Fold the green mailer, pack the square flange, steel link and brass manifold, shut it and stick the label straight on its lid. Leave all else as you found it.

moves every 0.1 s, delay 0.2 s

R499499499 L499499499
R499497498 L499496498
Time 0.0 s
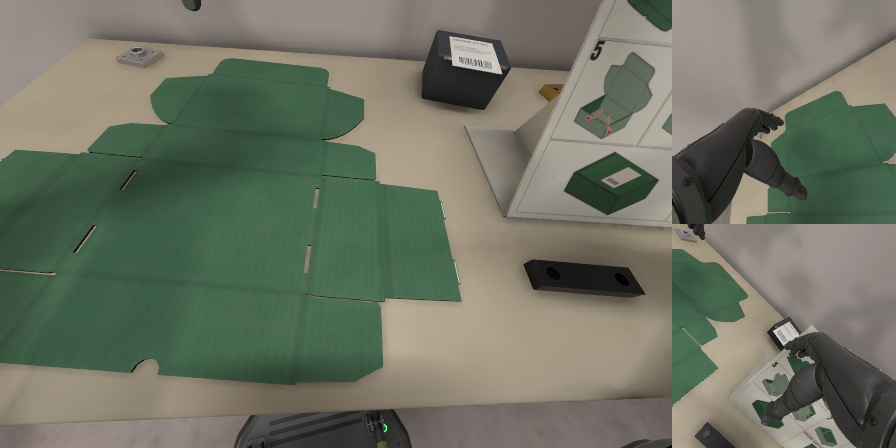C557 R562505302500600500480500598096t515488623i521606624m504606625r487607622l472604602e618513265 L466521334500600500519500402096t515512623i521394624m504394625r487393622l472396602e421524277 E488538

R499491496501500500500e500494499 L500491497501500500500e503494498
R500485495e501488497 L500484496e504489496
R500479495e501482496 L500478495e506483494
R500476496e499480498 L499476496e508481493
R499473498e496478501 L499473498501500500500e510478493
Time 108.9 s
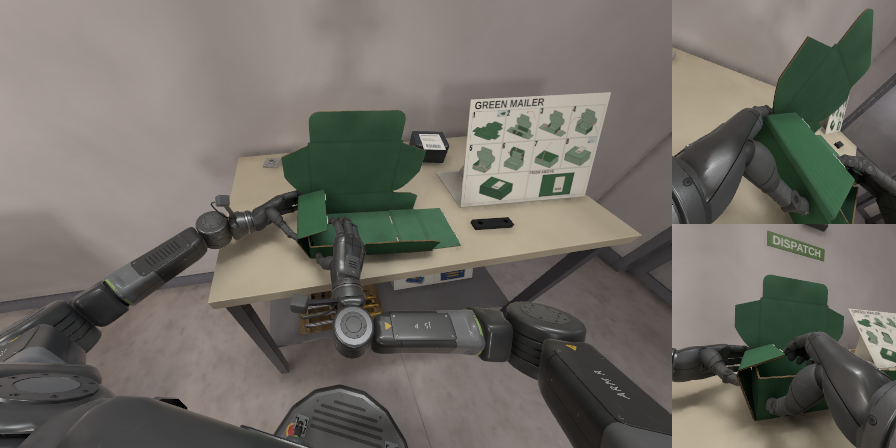C547 R492611339458548577540434563072t513504624i520591625m504590625r488591621l473590609e581605281 L479612360596524485483510402096t514524616i521378615m503380617r488382615l472389597e386600278 E513545

hold
Ri501498501 L504499498
Rt505504501
Ri500497501
Rt506501500i500500501m500504500r500504500l500503499
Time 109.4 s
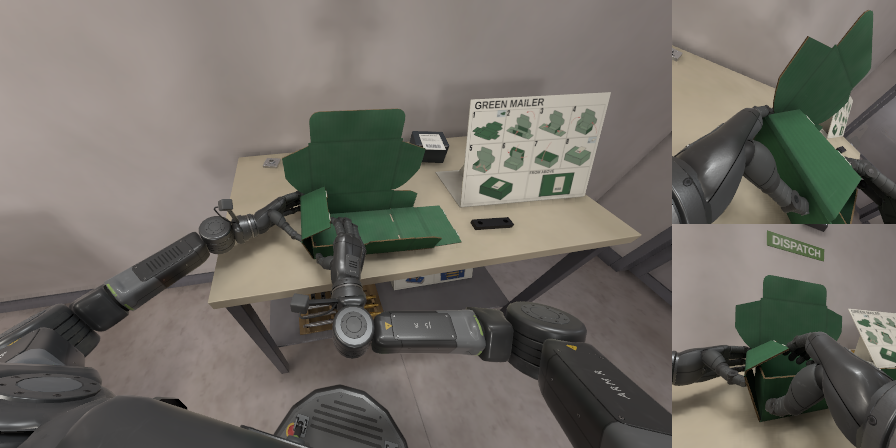C547 R492611339458548577540434563074t514502624i521592625m504590625r488591621l473590609e581604281 L480613359597523490487510401096t514525616i521378615m504380617r488382615l472389597e386601278 E513545

R500499502500501500500t506494501i500507500m500509500r500509500l500508497
R502497503500503499500t505493500i500510499
R503497503500504498500t503495500
R503497503500504498500t502499500i500502500l500503499 L502499498
R503497503501504498500t501501500 Lr500499500
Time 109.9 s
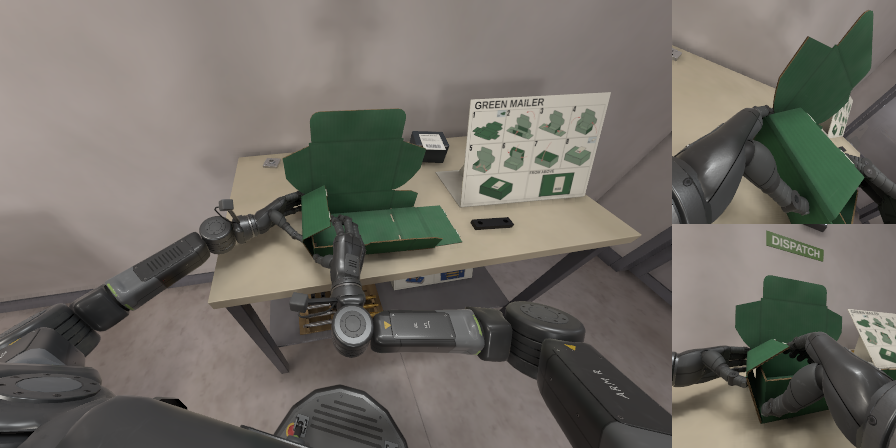C547 R493610339459548578541433563088t518495625i521598626m504598625r488599622l473597606e581605281 L481613359597523490487510401096t515525616i521378615m504380617r488382615l472389597e386601278 E513545

R503497503501503498500i500499500
R502497501503502498500t500505501
R501497499506502496500t500506502 Lr500501500
R499498498508501495500t499508502
R499498498508500496500e496497503
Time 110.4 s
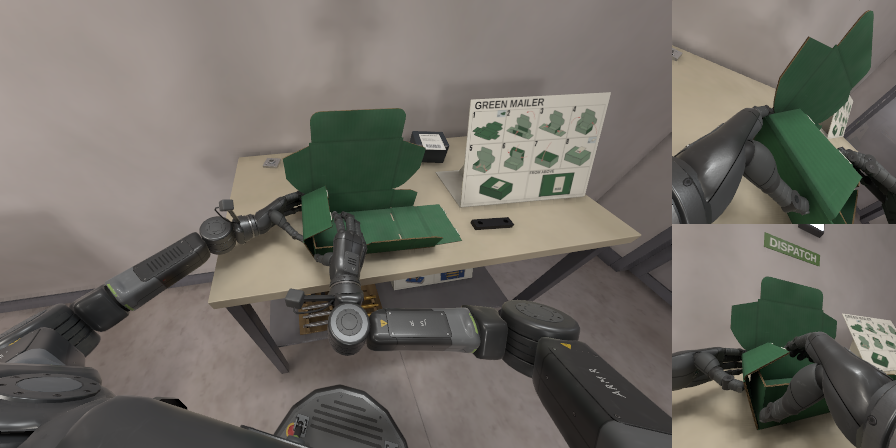C547 R494609340465548580541431560095t517489623i521599625m504599625r488600621l473600605e580605282 L481612359597523490488510401096t515524616i521378615m504380617r488381615l472389597e386601278 E513545

R500498499506500498500t499509502 L502499499501499500500r500499500
R501499501502501499500t500509502 L502500499
R501500504495501498500i500499500 L503500499501498500500
R500500506489500497500t501508502 L503500499501498500500r500501500
R499500507487499496500i500498501 L504499498500498500500
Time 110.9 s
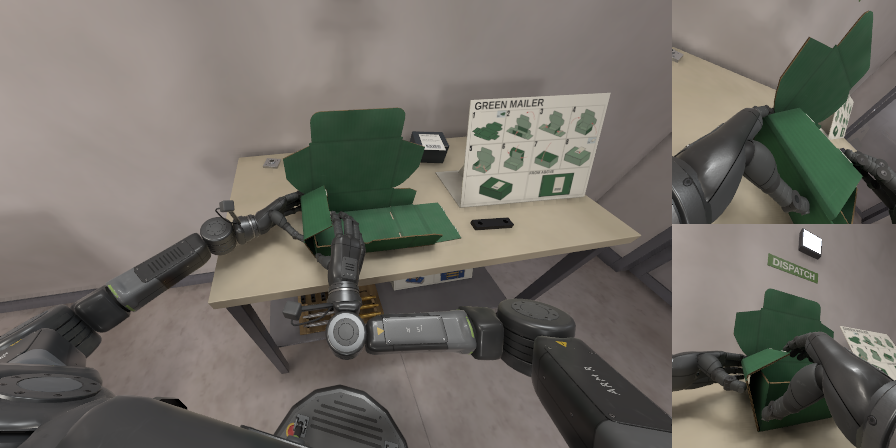C547 R493608339467542585538423552093t515492624i521600625m504599625r488600621l473600605e579604283 L481613360597523491489511401096t515524616i521378615m504380617r488381615l472389597e386601277 E513545

R500500508486498497500t502507501 L504499498499497500500
R500501508485498498500e502489508 L504499498r500499500
R501502508484497498500t503506501i500500499 L504499498500497500500
R500502508484497499500t504505501 L505499497500497500500
R500502507483497499500 L506498497499497500500
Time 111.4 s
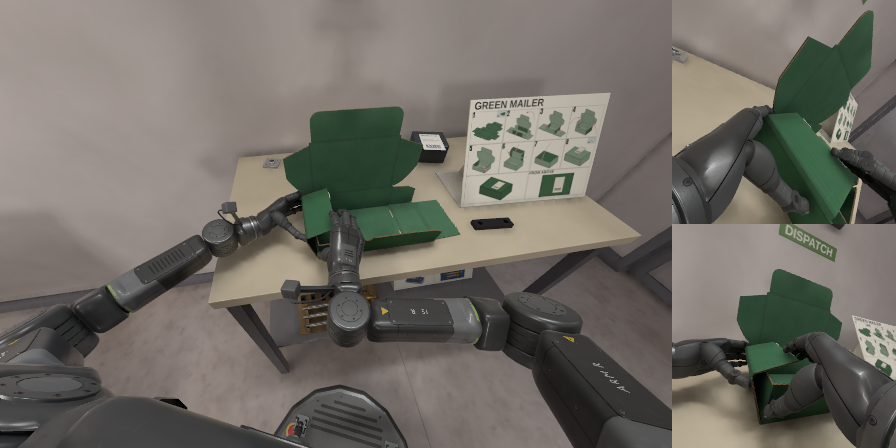C547 R493610342468561572533435569089t513496625i521599626m504599625r488600621l473600605e580601285 L482613360597523495493511401096t515524616i521378615m504380617r488382615l472389597e385600278 E513545

R501503506483498500500t505504501
R501503506483499500500t504503501i500500501e497490507
R501505505483500500500t501501500e495491507 Lr500501500
R501507504483501500500t499497499m502499500e494492506
R500507503488501500500t498497499i499495501
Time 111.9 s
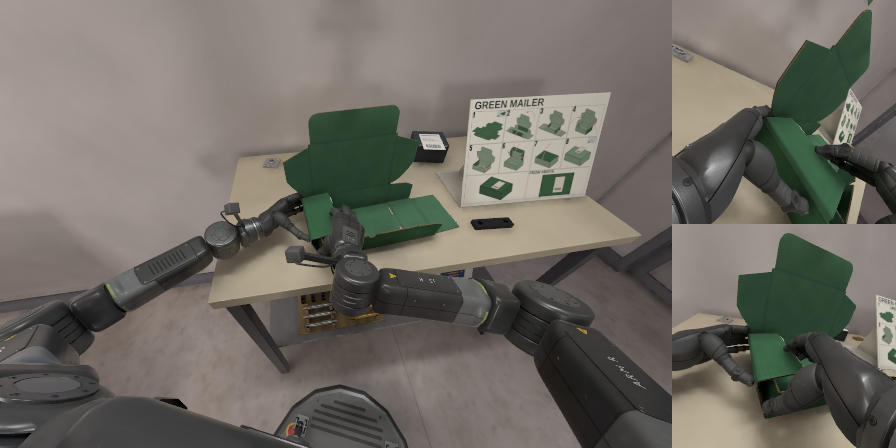C547 R493612344466579551529457586087t517499625i522602624m503600625r488600621l473600605e580597287 L483613360597523499496509401096t514524616i521379615m503380617r488381615l472389597e384599278 E513545

R500508502493500500500t498497500i498493502 Lt500502499i501503501m501500499r500497498l500495496
Ri497492502
R499508501t499499500i497491502m503498501 Ll500496496
Ri497490503 Li502504502m501501500l500498498
Ri497492502m502498500r500498500l500499501 Li502505503
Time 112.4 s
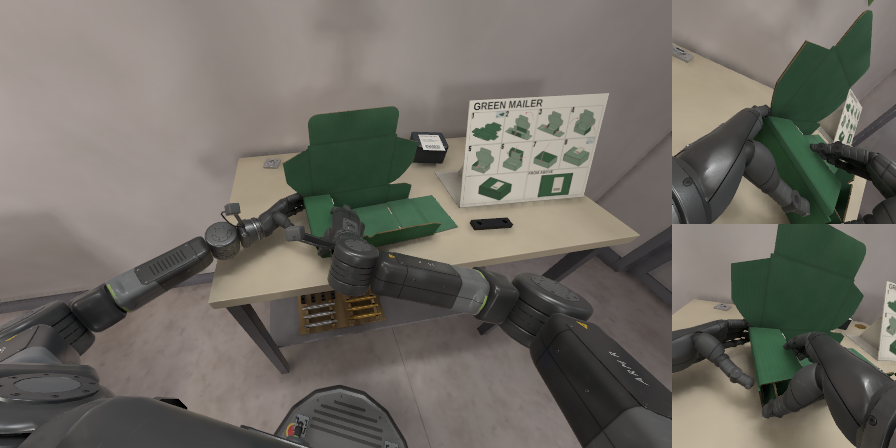C547 R494612346466584542532469589093t515494625i523605624m503600625r488600621l473600605e579595289 L482613360597523499497509400096t515526615i520378614m504379616r487380613l472385594e384599279 E513545

Rt500505501i498492502m501498500r500495500l500496502 L502496499498501501500
Rt500509502i498491502m501497500r500495500 L502492499492501502500i502506504m501502501
Rt500507501 L503490500489501504500
Ri498491502 L503491500491501505500i502506504
Rt500504501 L503492500493500504500i502506503
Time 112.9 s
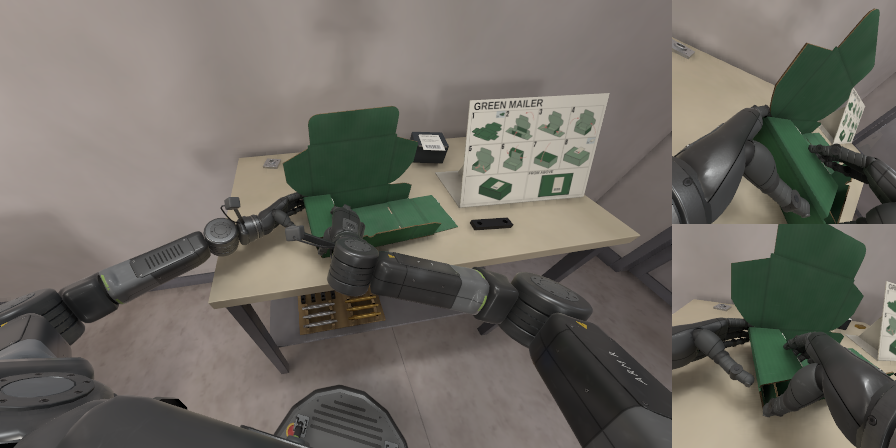C547 R494612346466584542532468589091t515497625i523605624m502600625r488595621l473596607e579595289 L483611360597524497496502400096t515526615i521378614m504379616r487379613l472385594e383594281 E513545

Rt500502501i498492502 L504492499494500504500i502506503
Rt500501500i498493502m502498500 L505493499496499504500m500502501
L506495500499498504500
Rt500505501i498491502m502497500 L507496500502496504500
Rt500503501i498492502m502498500 L508497500503495504500i502505502m500502501
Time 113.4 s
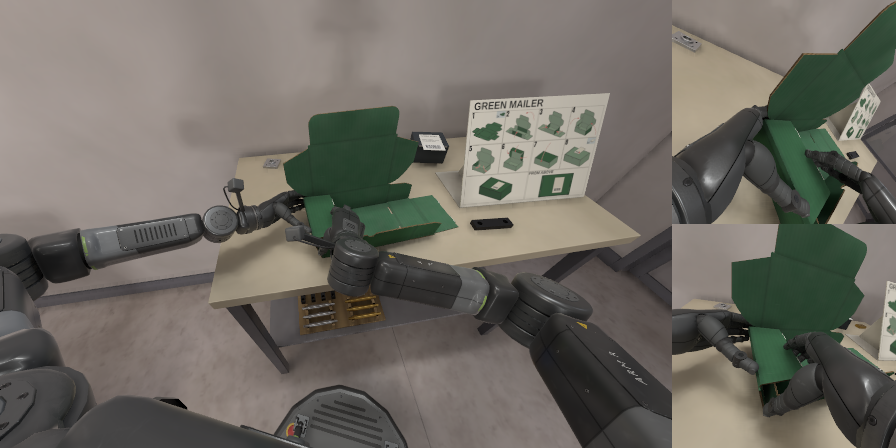C547 R494612346466585542532469590090t515497625i523605624m502599625r488595621l473596607e579595289 L483609361595530496499490401096t515526615i521380616m504379616r487379613l472384594e380572291 E513545

R500503499t500502500r500499500l500499500 L507499500504496503500
R502500499t500502500 L505501500504498502500
R503497500 L504501499504498501500m500500499
R503495499t500501500 L505501499504498501500i501502501m500499500
R503496498t500501500i498495501 Lt496499500m500499500
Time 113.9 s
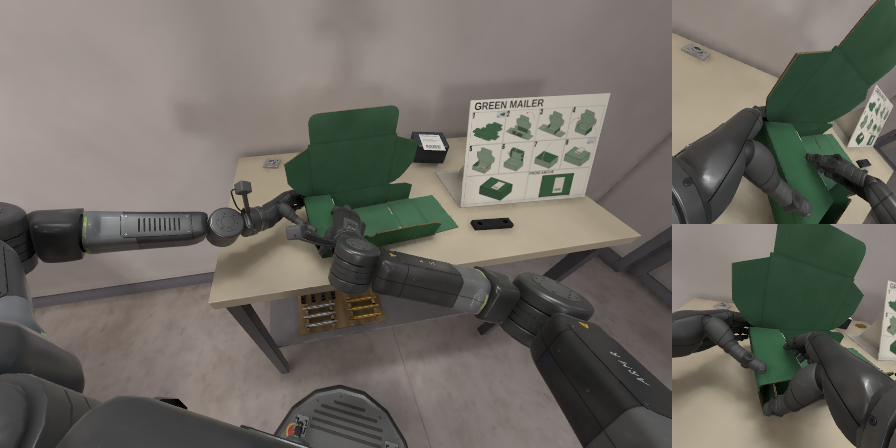C547 R494612345466585541531470590089t515497625i523603624m502599625r488594621l473594607e579595289 L485609362594534504507494400096t518527615i522383617m504381617r487379613l472384594e382561297 E513545

Rt501500500 Lt495499500i500501500m500499500
Rm501500500 Lt493499500i500500499
R500499499m501499500r500499500l500499501 L501500499t493499500
Lt492499500i500499500
hold
